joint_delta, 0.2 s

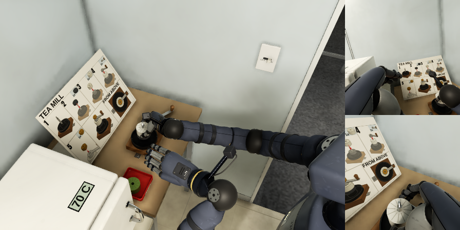R joints 45 18 -40 80 -1 -78 108, 724 -185 102, 52 28 -80, 47 -88 0, 57, tips 15 11 124, 24 83 125, 7 82 125, -10 43 56, -22 42 51. L joints 52 11 -50 136 -1 -108 77, 480 -6 333, 52 -42 -74, -85 -26 -45, 96, tips 15 12 123, 21 -106 124, 4 -106 125, -13 -107 122, -28 -104 102. Torso joints 691. Camera 211 401 1109, 35 -54 -77, -84 -54 0

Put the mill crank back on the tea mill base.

R523508497520520471490512t500493500i500506500m500506500r500497505l500498505 Lt500500500
